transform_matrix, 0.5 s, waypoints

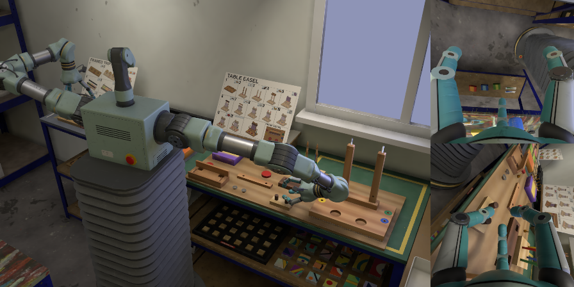R 273 -554 93, 27 84 -47, 90 -5 44, 34, tips 0 -25 147, 22 13 147, -22 13 147. L 243 459 351, 0 0 -100, 48 -88 0, 142, tips 0 82 147, 71 -41 147, -71 -41 147. Base. Camera -1095 -900 1131, 78 38 -50, 42 -91 -3
right matrix: -0.350 0.896 0.274 0.273 0.541 -0.046 0.840 -0.554 0.765 0.442 -0.468 0.093; gripper: 0.034; thumb: 0.000 -0.025 0.147; index: 0.022 0.013 0.147; middle: -0.022 0.013 0.147
left matrix: 0.879 0.477 0.000 0.243 0.477 -0.879 -0.003 0.459 -0.002 0.002 -1.000 0.351; gripper: 0.142; thumb: 0.000 0.082 0.147; index: 0.071 -0.041 0.147; middle: -0.071 -0.041 0.147
base: 0.000 0.000 0.000

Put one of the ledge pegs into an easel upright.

right matrix: -0.354 0.896 0.266 0.273 0.538 -0.038 0.842 -0.554 0.765 0.442 -0.469 0.059; index: 0.022 0.012 0.147
left matrix: 0.879 0.477 0.000 0.243 0.477 -0.879 -0.004 0.459 -0.002 0.003 -1.000 0.351
